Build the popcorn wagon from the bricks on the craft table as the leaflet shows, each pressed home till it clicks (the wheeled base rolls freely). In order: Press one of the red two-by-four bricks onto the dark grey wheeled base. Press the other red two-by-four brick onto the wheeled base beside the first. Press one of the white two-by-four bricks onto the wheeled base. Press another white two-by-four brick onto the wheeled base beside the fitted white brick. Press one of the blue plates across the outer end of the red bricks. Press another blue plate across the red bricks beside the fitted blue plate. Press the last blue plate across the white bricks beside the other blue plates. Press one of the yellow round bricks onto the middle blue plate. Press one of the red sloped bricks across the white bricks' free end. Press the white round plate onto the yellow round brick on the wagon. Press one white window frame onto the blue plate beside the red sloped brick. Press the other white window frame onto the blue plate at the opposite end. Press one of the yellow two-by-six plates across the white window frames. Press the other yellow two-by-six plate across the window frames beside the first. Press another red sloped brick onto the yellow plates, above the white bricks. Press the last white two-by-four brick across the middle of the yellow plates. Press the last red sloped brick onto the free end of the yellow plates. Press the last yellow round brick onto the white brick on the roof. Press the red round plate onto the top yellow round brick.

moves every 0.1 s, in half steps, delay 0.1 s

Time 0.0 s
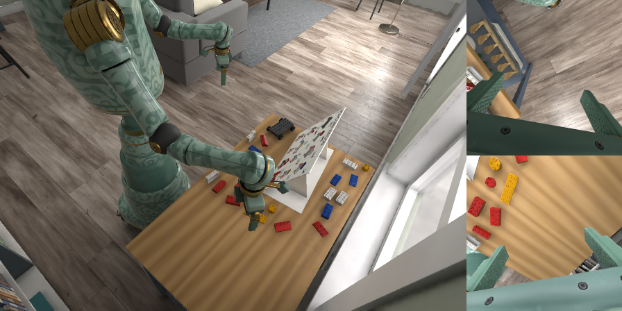C550 R522682347499600500520500402110e461641382 L498689530500600499480501598110e430643554

hold
R514488498500492498500
R538470497502482494500
R560454496504472490500
R572446496506466488500
R574442496504464488500
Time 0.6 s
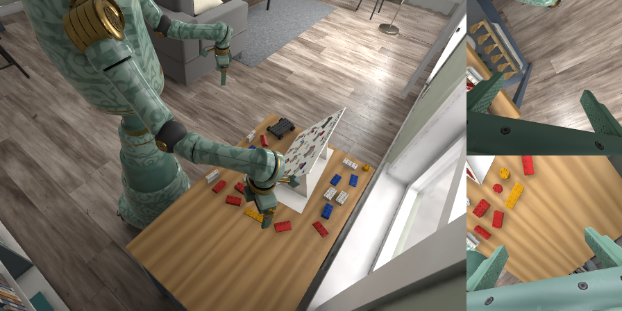C550 R531675346504600503534501406110e466637380 L498689530500600499480501598110e430643554

R576438494504464488500
R572442496504466488500e555436481
R568446496504468488500e550436487
R552458497504474490500e542446497
R534470499502482492500e532462505
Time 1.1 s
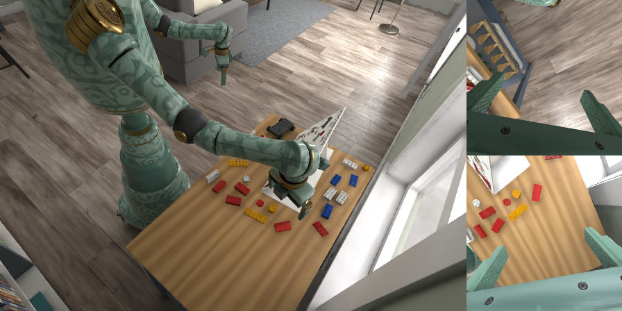C550 R549661345511599510561501421110e481621376 L498689530500600499480501598110e430643554

R518484500
hold
R500498500500500500500
hold
hold
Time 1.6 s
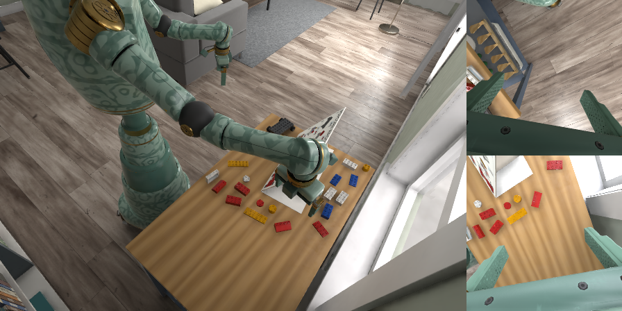C550 R553658345513599511565500424110e485615376 L498689530500600499480501598110e430643554

R488508502
R470522505498500502500
R446540511496500504500 L498498500
R424554514496500506500
R410564516498502506500
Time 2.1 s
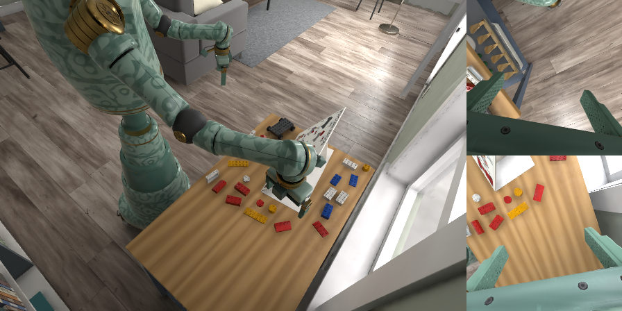C550 R547663346512599509565499424110e480623377 L498689530500600499480501598110e430643554

R402566517498502506500e410580510
R397566519498504506500e404572511
R393562519498508506500e401564519
R391556519498514506500e403554527
R389550521498518506500e403546533
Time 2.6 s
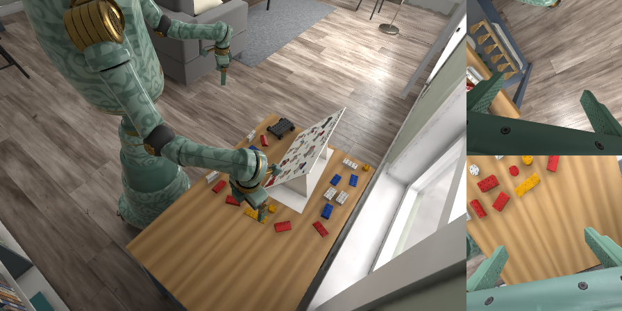C550 R519680351508600506562500421110e457642381 L498689530500600499480501598110e430643554

R387542521498524508500e405538538
R383534521500530508500e405532542
R383526521500536508500e409524546
R387518521498538508500e415516548
R404514517498534508500e429510544
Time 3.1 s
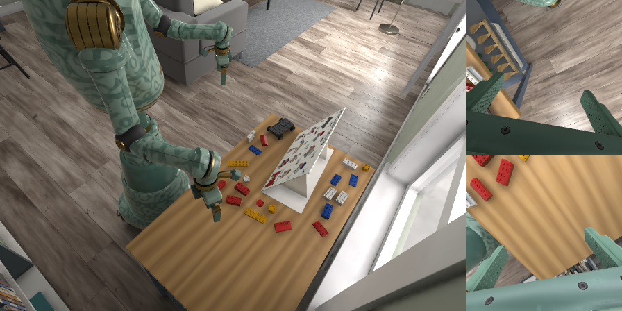C550 R490689356504600502540501408110e432652392 L498689530500600499480501598110e430643554

R428510514498526506500e449504535
R458508509498516504500
R482504504
hold
hold
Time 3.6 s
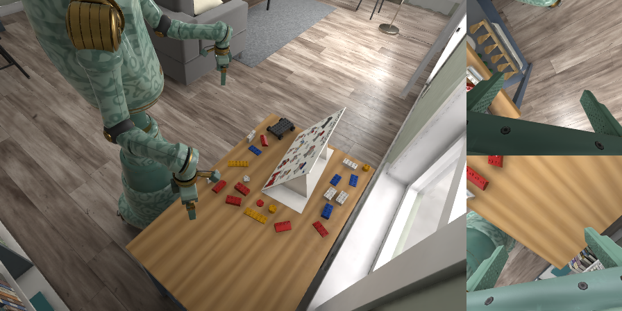C550 R476691358501600500524500403110e420654401 L498689530500600499480501598110e430643554

hold
hold
L504498498500498498500
L512496496500496494500
L520492495500496490500e508494506
L528490493498494488500e510490512
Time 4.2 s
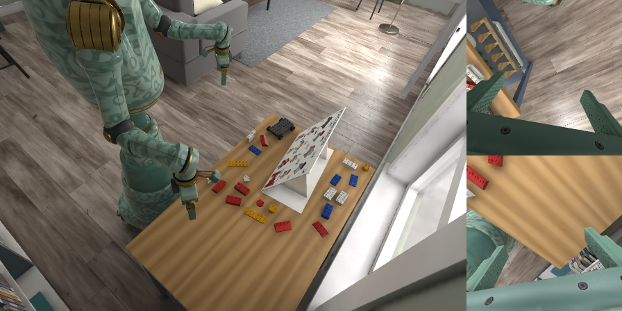C550 R476691358501600500525500403110e420654400 L499688529502600499479501598110e430643554

L536486491498490484500e512490512
L544482487497490478500e514488512
L552478483497490474500e516486514
L560472484495488470500e518484516
L569466482493488466500e520482519
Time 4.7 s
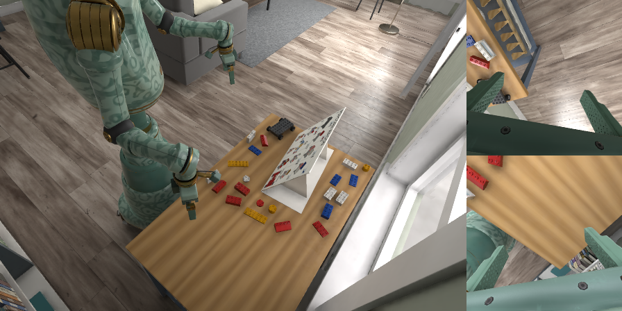C550 R476691358501600500525500403110e420654400 L508685527516599499473506596110e434640557

L575458478491492462500e519478521
L577452474489494458500e519476521
L579442470487496454500e519472523
L579432466485500452500e521470525
L577422462481504449500e521468527
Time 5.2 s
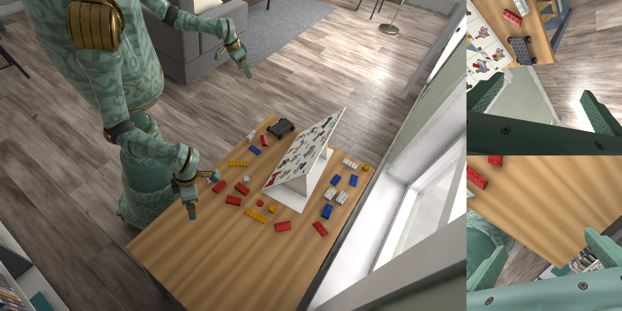C550 R476691358501600500525500403110e420654400 L529673520551586494470524592110e439634561

L571416456479510447500e519468529
L561408454479514445500e515464530
L545404453477518445500e511464532
L527404455475524447500e503464536
L505410452475532451500e499466538
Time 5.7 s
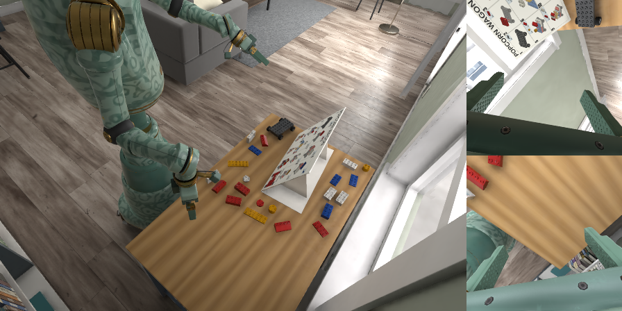C550 R476691358501600500525500403110e420654400 L546651509582552476495548587110e445625568

L483416450477540457500e495464538
L459430445479548465500e493464538
L435444442481556473500e491464538
L413464444484562482500
L395482451492566490500e491462534
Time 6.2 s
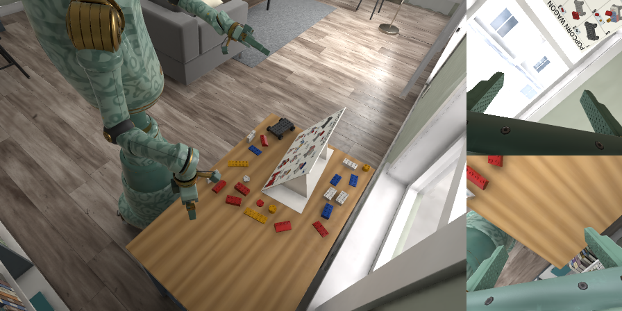C550 R476691358501600500525500403110e420654400 L540631496578515439543558569110e444616578

L383498457502570494500e495458530
L379512465520574493500e505452524
L391520479536574485500e518444516
L412532496549570475500e530438507
L436540516557566471500e534436501
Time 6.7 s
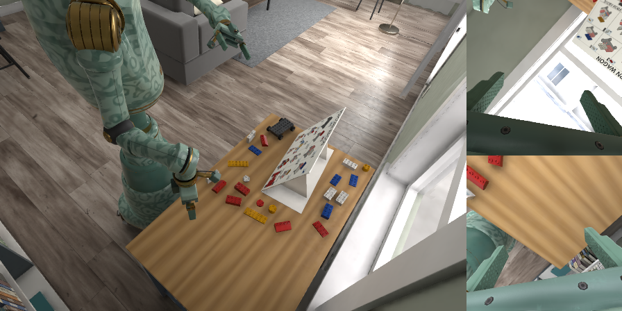C550 R476691358501600500525500403110e420654400 L512631485530518406581546535110e444605585

L453546537563560470500e534436497
L468550559565552474500e530434497
L482546578565546478500e524436497
L496540594567538482500e522436495
L507530602566532484500e518438494
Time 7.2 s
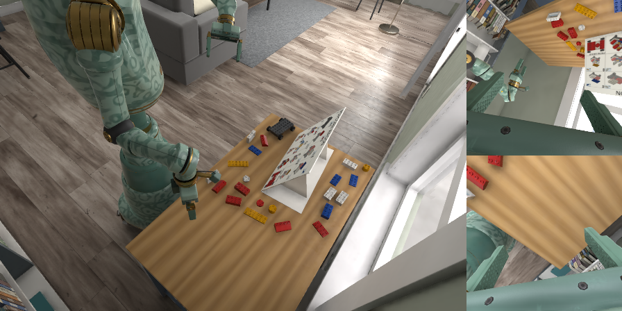C550 R476691358501600500525500403110e420654400 L501643496496563423599513505110e451589585

L513520604562526486500e514442494
L519508605558520488500e508446496
L523498603554514489500e508454494
L524490595550510491500
L522486585544506491500
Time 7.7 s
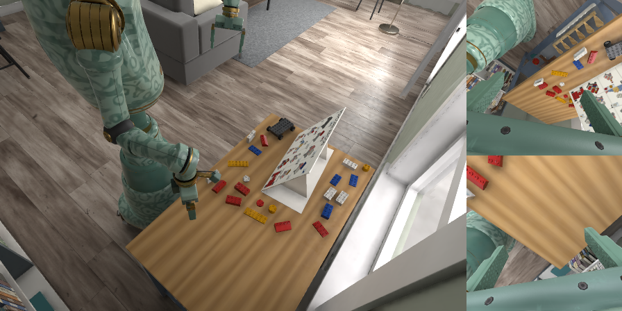C550 R476691358501600500525500403110e420654400 L504647522494594467599502488110e453575584

L520482571536504493500
L516482558530502495500e502478496
L513484544522502495500
L509488530516500496500
L504494518510500498500
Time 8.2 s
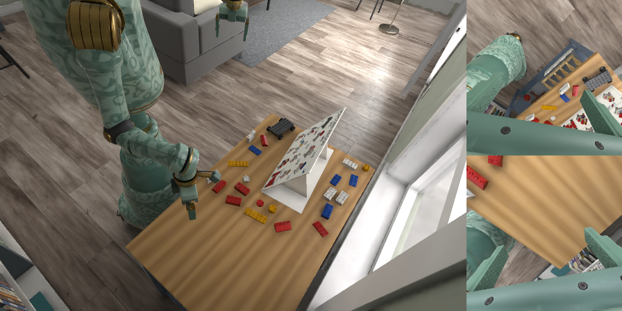C550 R476691358501600500525500403110e420653400 L509643539499600496599500486110e454568583

hold
hold
hold
B500500498
B500501492
B501503484
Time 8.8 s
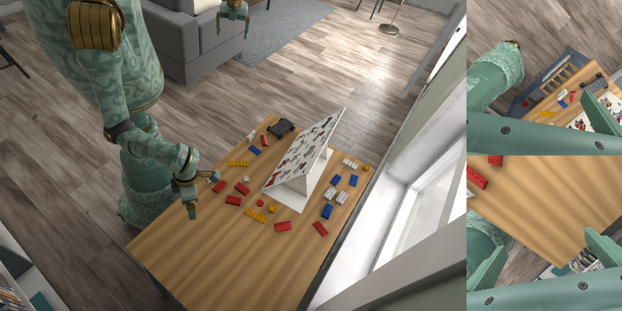C550 R476691358501600500524500403110e420653400 L510643541500600500599500486110e454567583

B501505475
B501506468
B502507460
B502508453
B502509447
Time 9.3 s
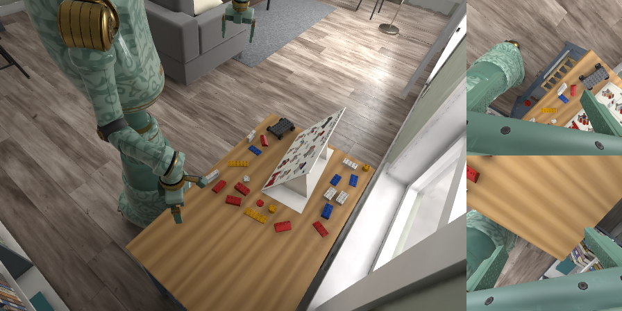C550 R468691355501600500517500401110e414653402 L515643535500600500598500478110e465567580

B503510441
B504512434
B504513429
B504513425
B504513421
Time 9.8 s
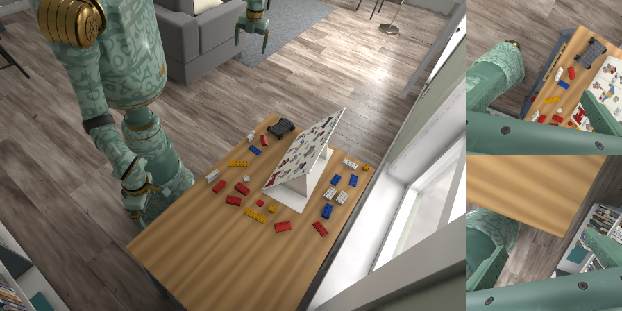C550 R441691350501600500493500400110e400653408 L530643513500600500589500455110e490567570

B504514418
B504515416
B504515415
B504515412
B504515413
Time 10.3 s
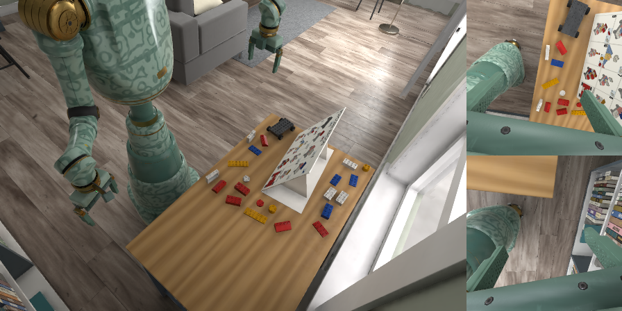C550 R410691352501600500467500406110e385653419 L539643486500600500575500433110e518567549

B505515413
B505515415
B504515417
B504514420
B504513424
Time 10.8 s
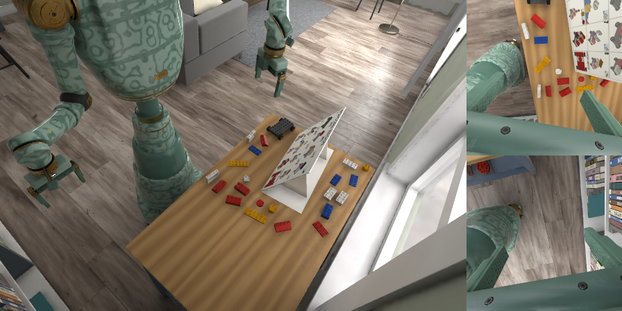C550 R373691366500600499437500422110e373653436 L540643449500600500548500412110e540567518

B504513427
B503512433
B503511439
B502509445
B502508450
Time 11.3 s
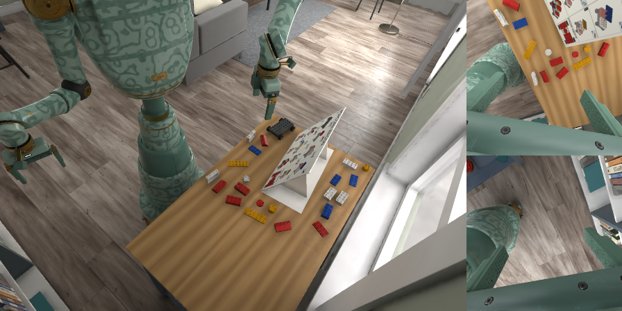C550 R350691384500600499419500441110e368654452 L532643422500600500524500403110e550567489

B502507458
B502507465
B501505473
B501503480
B501502489
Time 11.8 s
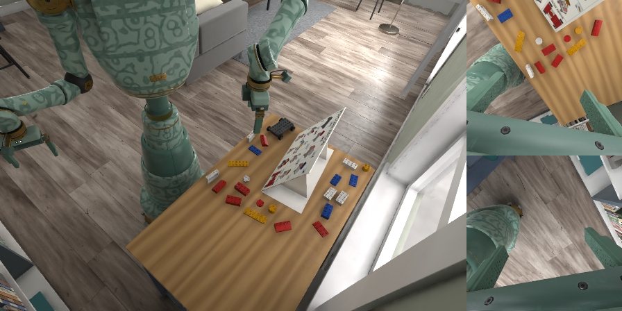C550 R340691397500600499412500453110e367653462 L525643408500600500509500400110e552567472

hold
hold
hold
hold
hold
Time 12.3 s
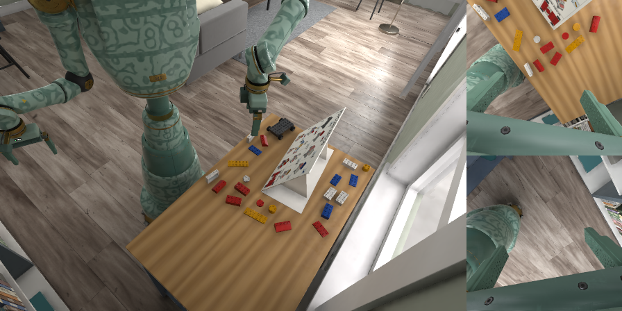C550 R338691399500600499411500455110e367653463 L524643406500600500507500400110e553567469

hold
R500502500 L500502500
R500510500e500510500 L500510500e502516500
R500518500e500520500 L500520500e504530501
R500528502e498530501 L500528502e504540501
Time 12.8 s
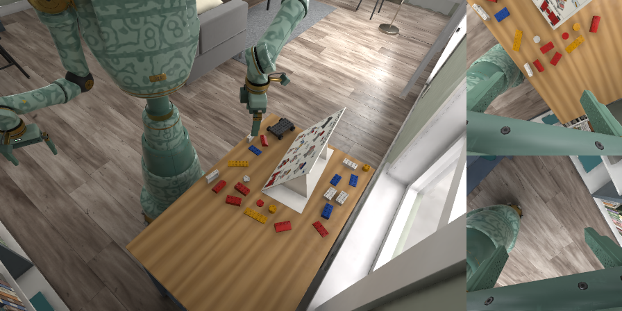C550 R338691399500600499411500455110e367654463 L524643406500600500507500400110e553568469

R500534500e500536500 L500534500e504544501
R500544502e502542499 L500542500e504550499
R500550500e509544498 L500550500e504554499
R500554500e511544497 L500556502e505558497
R502546500e507542498 L500548500e504554499
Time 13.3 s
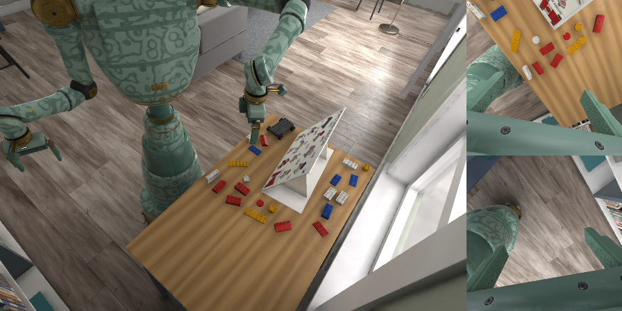C550 R338702399500600499411500455110e368664463 L524654406500600500508500400110e554580469

R500542500e502542499 L498542500e504548499
R500540502e500542500 L498540500e504546499
R500542500e500542498 L500542502e504548499
R500540500e500542498 L500540500e506548500
R500542500e500542498 L500542500e505548497
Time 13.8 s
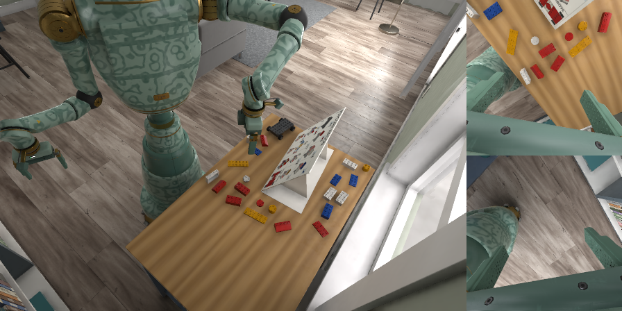C550 R338714399500600499411500455110e369675463 L524666406500600500508500400110e555593469

R500542502e500542498 L500542500e505548497
R500544502e502542499 L500544502e507548498
R500542500e502542499 L500542502e507548498
R500540500e500542498 L500540500e507548498
R500542500e503542497 L500542500502500500500e507550496
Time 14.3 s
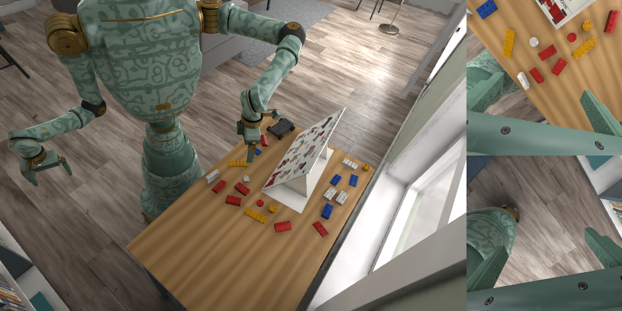C550 R338725399500600499411500455110e370686462 L524677406500600500508500400110e557606469

R500542500502500500500e502542499 L500542500e507548496
R500542500e500542498 L500542500e507548498
R500542502e502542499 L500542500e509548498
R500542502e502542500 L498542501e509548498
R500542500e504542499 L500542500e509548498
